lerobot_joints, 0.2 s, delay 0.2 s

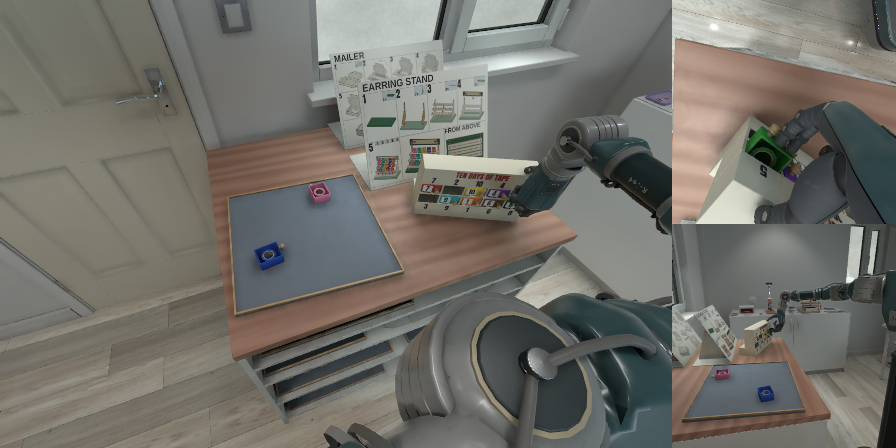R joints 97 132 -99 86 -98 68 11, 99 -766 952, 45 -68 -57, -32 48 -82, 61, tips 15 4 124, 24 80 126, 6 81 125, -10 40 66, -21 39 60. Torso joints 702. Base. Head -50 48. Camera 99 -63 1422, 43 -51 -74, -77 -64 0
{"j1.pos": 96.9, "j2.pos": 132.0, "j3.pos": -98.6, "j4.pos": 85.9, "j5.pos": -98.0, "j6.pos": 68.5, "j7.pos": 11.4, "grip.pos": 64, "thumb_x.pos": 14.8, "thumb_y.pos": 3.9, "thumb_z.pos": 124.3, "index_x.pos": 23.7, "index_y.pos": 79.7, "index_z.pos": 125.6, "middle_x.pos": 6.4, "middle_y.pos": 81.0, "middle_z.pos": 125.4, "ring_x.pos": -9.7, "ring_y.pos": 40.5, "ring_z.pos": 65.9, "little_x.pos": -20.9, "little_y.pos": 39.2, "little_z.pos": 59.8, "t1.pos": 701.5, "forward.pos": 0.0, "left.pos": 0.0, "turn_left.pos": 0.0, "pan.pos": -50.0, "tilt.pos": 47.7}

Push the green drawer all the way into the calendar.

{"j1.pos": 98.9, "j2.pos": 134.3, "j3.pos": -100.9, "j4.pos": 88.1, "j5.pos": -101.0, "j6.pos": 62.0, "j7.pos": 12.2, "grip.pos": 42, "thumb_x.pos": 15.8, "thumb_y.pos": 40.5, "thumb_z.pos": 118.3, "index_x.pos": 23.7, "index_y.pos": 79.0, "index_z.pos": 125.6, "middle_x.pos": 6.4, "middle_y.pos": 76.9, "middle_z.pos": 125.5, "ring_x.pos": -9.7, "ring_y.pos": 40.5, "ring_z.pos": 65.9, "little_x.pos": -20.6, "little_y.pos": 39.2, "little_z.pos": 59.9, "t1.pos": 701.0, "forward.pos": 0.0, "left.pos": -0.1, "turn_left.pos": 0.0, "pan.pos": -49.9, "tilt.pos": 47.7}
